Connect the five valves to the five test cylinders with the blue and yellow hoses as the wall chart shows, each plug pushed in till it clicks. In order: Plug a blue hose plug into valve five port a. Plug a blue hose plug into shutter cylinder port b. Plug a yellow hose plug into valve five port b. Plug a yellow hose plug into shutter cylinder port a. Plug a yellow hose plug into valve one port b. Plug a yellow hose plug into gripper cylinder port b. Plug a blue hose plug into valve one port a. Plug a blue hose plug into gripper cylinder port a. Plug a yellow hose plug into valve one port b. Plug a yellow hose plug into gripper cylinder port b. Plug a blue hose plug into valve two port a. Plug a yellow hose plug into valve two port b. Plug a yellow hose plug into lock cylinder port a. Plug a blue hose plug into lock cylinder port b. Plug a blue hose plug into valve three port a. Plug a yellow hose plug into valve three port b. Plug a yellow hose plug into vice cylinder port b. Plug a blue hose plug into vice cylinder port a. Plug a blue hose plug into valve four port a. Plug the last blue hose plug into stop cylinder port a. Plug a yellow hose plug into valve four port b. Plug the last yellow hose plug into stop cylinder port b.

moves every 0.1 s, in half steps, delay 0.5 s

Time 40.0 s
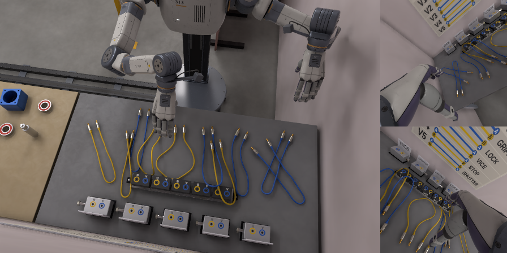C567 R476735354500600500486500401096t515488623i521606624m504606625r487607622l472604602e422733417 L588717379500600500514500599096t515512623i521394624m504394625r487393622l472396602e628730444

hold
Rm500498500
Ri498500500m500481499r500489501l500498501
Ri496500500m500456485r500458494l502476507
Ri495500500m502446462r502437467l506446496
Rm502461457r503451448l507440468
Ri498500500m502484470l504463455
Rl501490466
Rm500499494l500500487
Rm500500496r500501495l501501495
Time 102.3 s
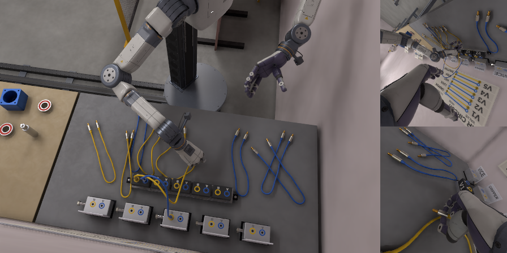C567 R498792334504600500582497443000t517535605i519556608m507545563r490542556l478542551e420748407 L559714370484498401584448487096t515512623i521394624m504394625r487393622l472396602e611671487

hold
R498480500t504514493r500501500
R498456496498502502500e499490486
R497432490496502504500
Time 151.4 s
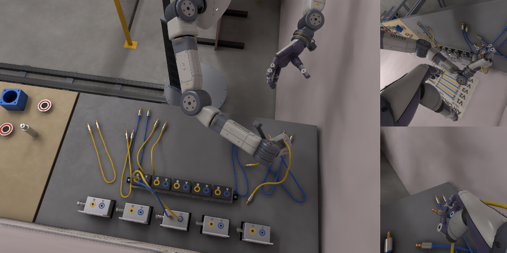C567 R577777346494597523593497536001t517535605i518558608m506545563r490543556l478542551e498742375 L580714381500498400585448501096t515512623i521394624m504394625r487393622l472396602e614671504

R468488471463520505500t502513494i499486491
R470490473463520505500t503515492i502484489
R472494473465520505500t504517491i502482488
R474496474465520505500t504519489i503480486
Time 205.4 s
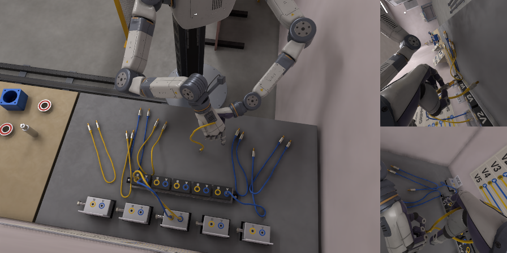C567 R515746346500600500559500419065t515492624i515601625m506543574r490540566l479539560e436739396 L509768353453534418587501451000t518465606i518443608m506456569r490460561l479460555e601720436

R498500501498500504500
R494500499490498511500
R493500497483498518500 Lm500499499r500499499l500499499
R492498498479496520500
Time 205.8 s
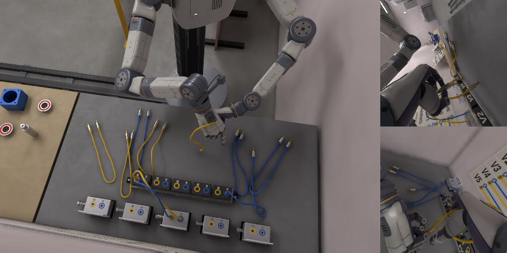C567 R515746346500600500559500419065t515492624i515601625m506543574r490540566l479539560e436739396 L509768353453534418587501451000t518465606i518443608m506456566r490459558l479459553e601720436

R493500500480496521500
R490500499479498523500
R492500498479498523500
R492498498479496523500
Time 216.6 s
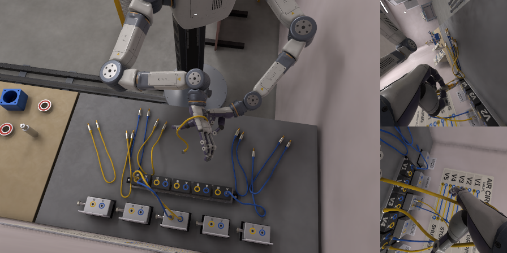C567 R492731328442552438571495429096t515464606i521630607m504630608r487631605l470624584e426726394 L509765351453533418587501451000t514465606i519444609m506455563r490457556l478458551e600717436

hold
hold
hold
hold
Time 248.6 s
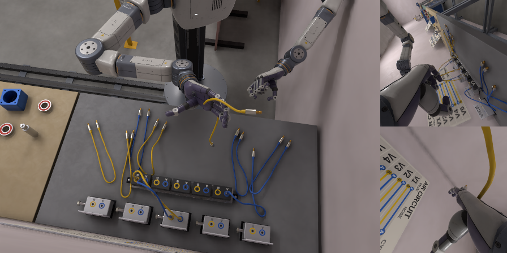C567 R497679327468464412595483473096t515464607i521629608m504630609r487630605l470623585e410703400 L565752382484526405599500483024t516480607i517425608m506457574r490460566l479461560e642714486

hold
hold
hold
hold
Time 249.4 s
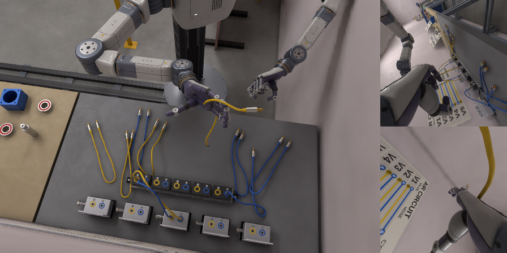C567 R497679327468464412595483473096t515464607i521629608m504630609r487630605l470624584e410703400 L565752382484526405599500483024t516480607i517425608m506457574r490460566l479461560e642714486

L426508468499512498500
L411510463499518498500
L401512458501520497500
L399514454501520497500
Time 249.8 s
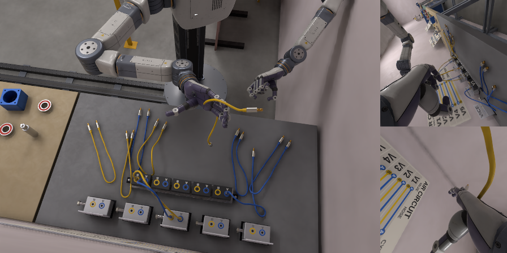C567 R497679327468464412595483473096t515464607i521629608m504630609r487630605l470624584e410703400 L564752381484526405599500483025t516481607i517425608m506457574r490460566l479461560e642715485

L400514451501520497500e433496407
Rl500501499 L408516453499516498500e434498419
L417514457499512498500e434506430
L432514462e444508447
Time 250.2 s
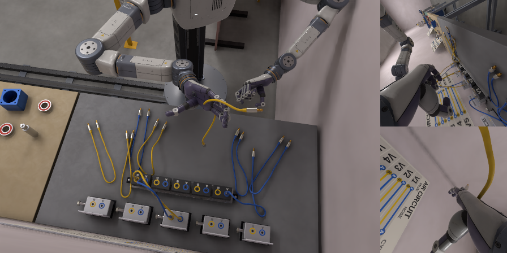C567 R497679327468464412595483473096t515464607i521629608m504630609r487630605l470624584e410703400 L549754375476526406597499475028t516483607i516424608m506457574r490460566l479461560e636716472

L445510468500502500500e452510459
L461510475e464512473
L471506480
L484504489
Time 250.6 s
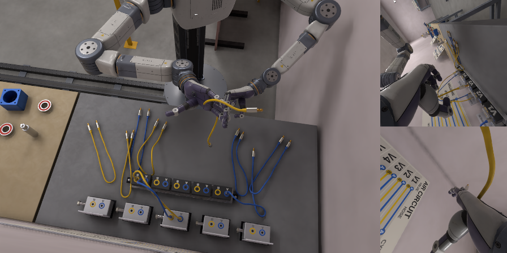C567 R497679327468464412595482473096t515464607i521629608m504630609r487630605l470624584e410703400 L529757365464527411592497462028t516483607i517424608m506457574r490460566l479461560e623716453

hold
hold
Rl500499501
hold
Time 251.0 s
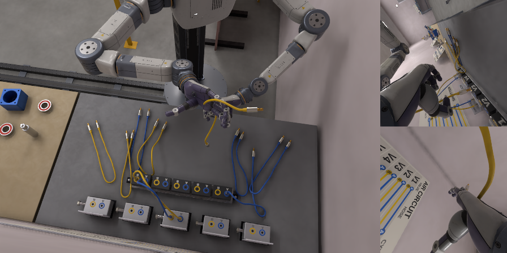C567 R497679327468464412595482473096t515464607i521629608m504630609r487630605l469625584e410703400 L516759358461527412591497459028t516483607i516424608m506457574r490460566l479461560e613718444

hold
hold
Rl500501499
hold
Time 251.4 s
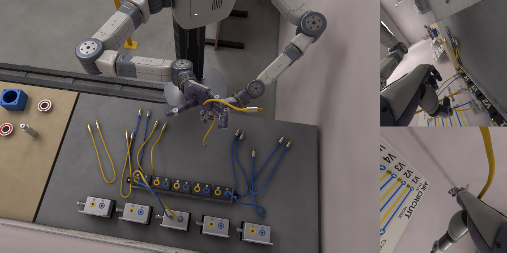C567 R497679327468464412595483473096t515464607i521629608m504630609r487630605l469625584e410703400 L514760357461527412591497459028t516483607i517424608m506457574r490460566l479461560e611719442

hold
hold
hold
hold
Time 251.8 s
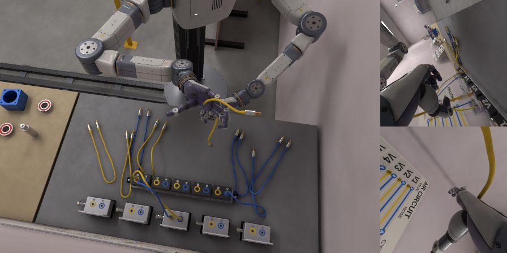C567 R497679327468464412595483473096t515464607i521629608m504630609r487630605l470624585e410703400 L514760357461527412591497459028t516483607i517424608m506457574r490460566l479461560e611719443

hold
hold
hold
hold
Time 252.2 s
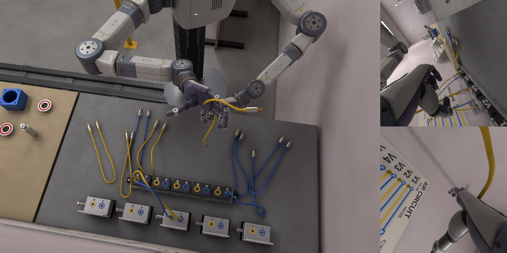C567 R497679327468464412595483473096t515464607i521629608m504630609r487630605l469625584e410703400 L514760357461527412591497459028t516483607i517424608m506457574r490460566l479461560e611719443

hold
Rl500500501
hold
hold
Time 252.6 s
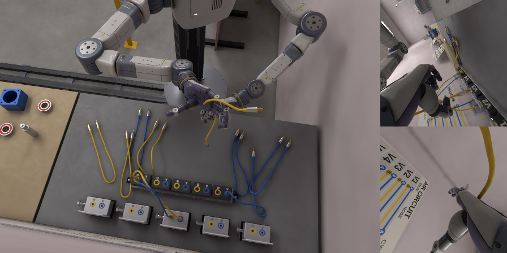C567 R497679327468464412595483473096t515464607i521629608m504630609r487630605l470625584e410703400 L514760357461527412591497459028t516483607i517424608m506457574r490460566l479461560e611719443

hold
hold
Rl499502498
Rl499502497
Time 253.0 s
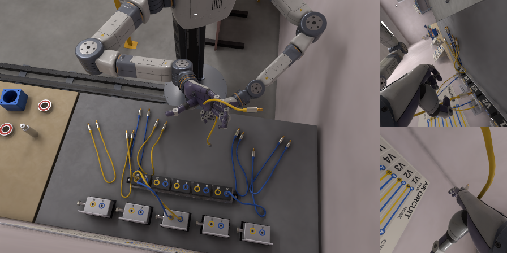C567 R497679327468464412595483473096t515464607i521629608m504630609r487630605l470625584e410703400 L514760357461527412591497459028t516483607i517424608m506457574r490460566l479461560e611719443

hold
hold
hold
hold
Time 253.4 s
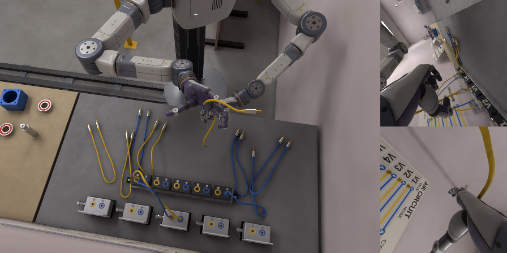C567 R497679327468464412595483473096t515464607i521629608m504630609r487630605l470623586e410703400 L514760357461527412591497459028t516483607i517424608m506457574r490460566l479461560e611719443

Rl500500501
hold
hold
hold
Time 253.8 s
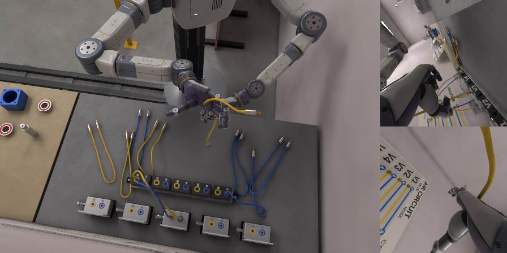C567 R497679327468464412595483473096t515464607i521629608m504630609r487630605l469625583e410703400 L514760357461527412591497459028t516483607i517424608m506457574r490460566l479461560e611719443

hold
hold
hold
hold
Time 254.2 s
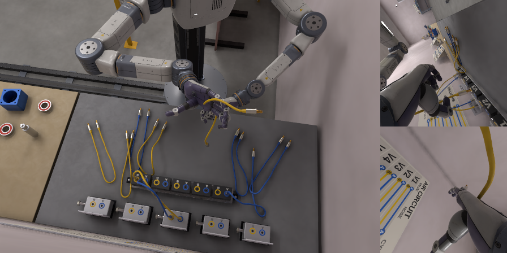C567 R497679327468464412595483473096t515464607i521629608m504630609r487630605l469625584e410703400 L514760357461527412591497459028t516483607i517424608m506457574r490460566l479461560e611719443

hold
hold
hold
hold
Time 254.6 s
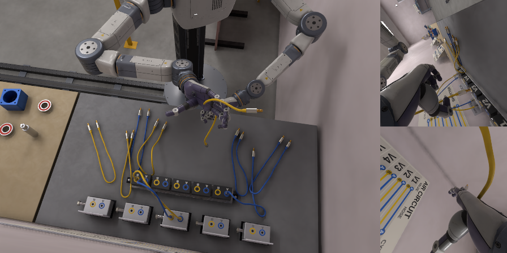C567 R497679327468464412595483473096t515464607i521629608m504630609r487630605l470625584e410703400 L514760357461527412591497459028t516483607i517424608m506457574r490460566l479461560e611719443

hold
hold
hold
hold
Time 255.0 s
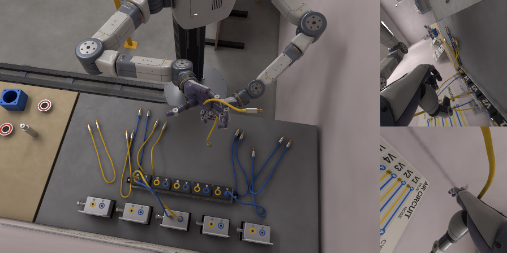C567 R497679327468464412595483473096t515464607i521629608m504630609r487630605l470625584e410703400 L514760357461527412591497459028t516483607i517424608m506457574r490460566l479461560e611719443

hold
hold
hold
hold
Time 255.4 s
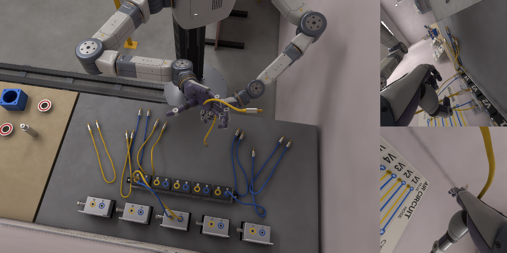C567 R497679327468464412595483473096t515464607i521629608m504630609r487630605l470625584e410703400 L514760357461527412591497459028t516483607i517424608m506457574r490460566l479461560e611719443

hold
hold
hold
hold
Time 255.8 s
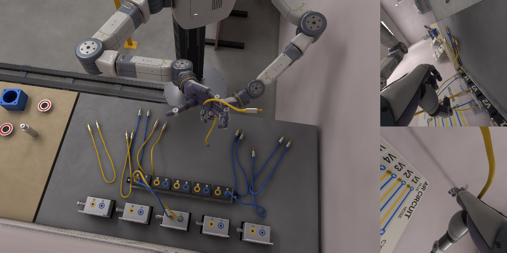C567 R497679327468464412595483473096t515464607i521629608m504630609r487630605l470625584e410703400 L514760357461527412591497459028t516483607i517424608m506457574r490460566l479461560e611719443

hold
Rl500500501
hold
hold
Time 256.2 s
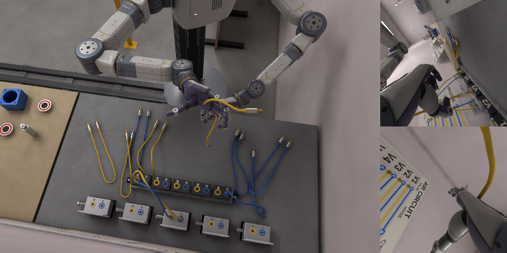C567 R497679327468464412595483473096t515464607i521629608m504630609r487630605l470625584e410703400 L514760357461527412591497459028t516483607i517424608m506457574r490460566l479461560e611719443

hold
hold
Rl499502498
Rl499502497
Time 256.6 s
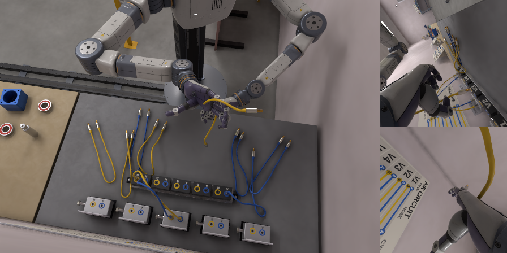C567 R497679327468464412595483473096t515464607i521629608m504630609r487630605l470625584e410703400 L514760357461527412591497459028t516483607i517424608m506457574r490460566l479461560e611719443

Rl499502497
hold
hold
hold
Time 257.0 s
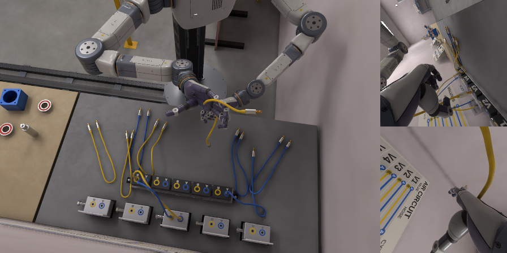C567 R497679327468464412595483473096t515464607i521629608m504630609r487630605l470623586e410703400 L514760357461527412591497459028t516483607i517424608m506457574r490460566l479461560e611719443

Rl500500501
hold
hold
hold
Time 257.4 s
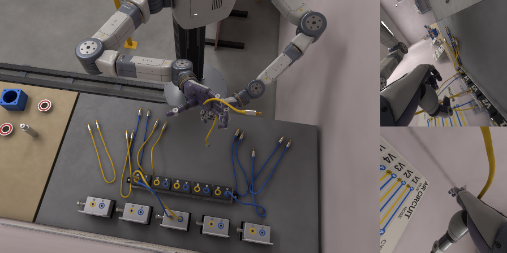C567 R497679327468464412595483473096t515464607i521629608m504630609r487630605l469625583e410703400 L514760357461527412591497459028t516483607i517424608m506457574r490460566l479461560e611719443

hold
hold
hold
Rl500499501
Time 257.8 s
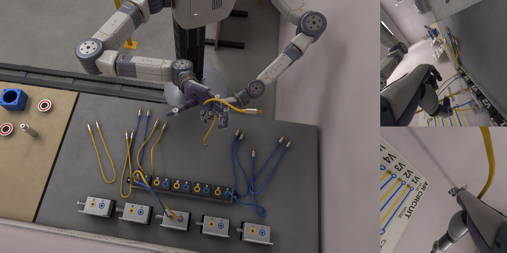C567 R497679327468464412595483473096t515464607i521629608m504630609r487630605l469625583e410703400 L514760357461527412591497459028t516483607i517424608m506457574r490460566l479461560e611719443

hold
hold
hold
Rl499500499 Li499499502m500500501
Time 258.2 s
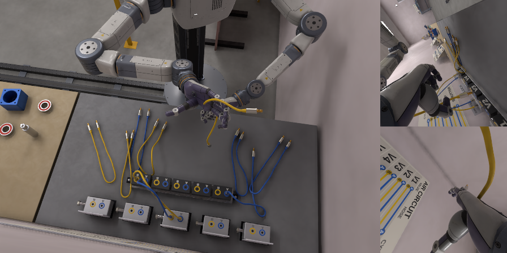C567 R497679327468464412595483473096t515464607i521629608m504630609r487630605l469625584e410703400 L514760357461527412591497459028t516483607i517424608m506457574r490460566l479461560e611719443

Lt501504507i500493509m500499510
Rl500501500 Lt502513515i502483516m499490531
Lt499522515i505477513m499462546
Lt499523508i505483506m500447538
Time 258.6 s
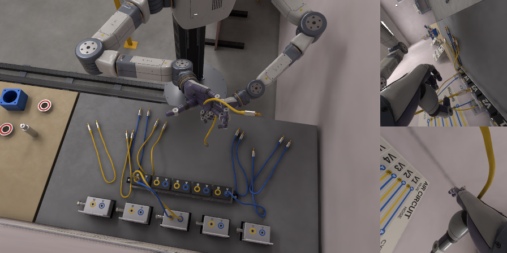C567 R497679327468464412595483473096t515464607i521629608m504630609r487630605l470624585e410703400 L514760357461527412591497459028t516483607i517424608m506457574r490460566l479461560e611719443

Li505493501m501457518
Lt499506500i504496500m502474502
Lt499502499m501486499
hold
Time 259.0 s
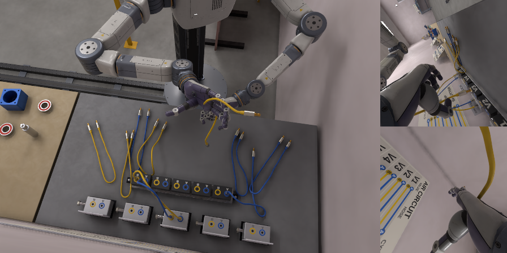C567 R497679327468464412595483473096t515464607i521629608m504630609r487630605l469624584e410703400 L514760357461527412591497459039t517489615i516414619m506456588r490460566l479461560e611719443

hold
hold
hold
hold
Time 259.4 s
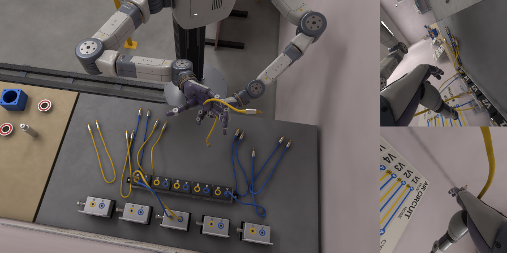C567 R497679327468464412595483473096t515464607i521629608m504630609r487630605l470624584e410703400 L514760357461527412591497459096t516511623i523396625m506402626r490460566l479461560e611719443

Rl500501499
hold
hold
hold
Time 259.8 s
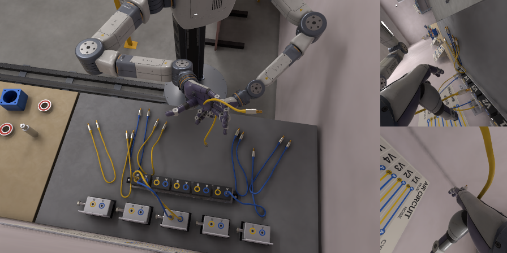C567 R497679327468464412595483473096t515464607i521629608m504630609r487630605l470624584e410703400 L514760357461527412591497459096t515512623i524394624m506394625r490460566l479461560e611719443

hold
Rl500500501
hold
hold
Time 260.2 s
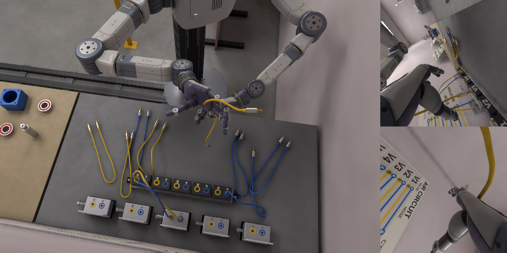C567 R497679327468464412595483473096t515464607i521629608m504630609r487630605l469625584e410703400 L514760357461527412591497459096t515512623i524394624m506394625r490460566l479461560e611719443

hold
hold
hold
hold
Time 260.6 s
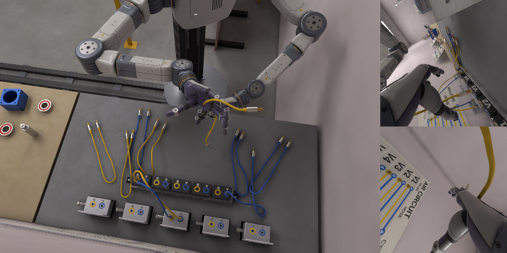C567 R497679327468464412595483473096t515464607i521629608m504630609r487630605l469625584e410703400 L514760357461527412591497459096t515512623i524394624m506394625r490460566l479461560e611719443

hold
hold
hold
hold
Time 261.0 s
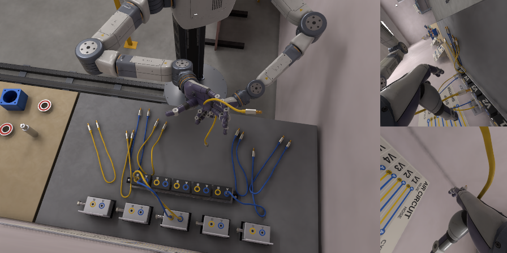C567 R497679327468464412595483473096t515464607i521629608m504630609r487630605l470624584e410703400 L514760357461527412591497459096t515512623i524394624m506394625r490460566l479461560e611719443

Rl500499501
hold
Rl500499501
hold
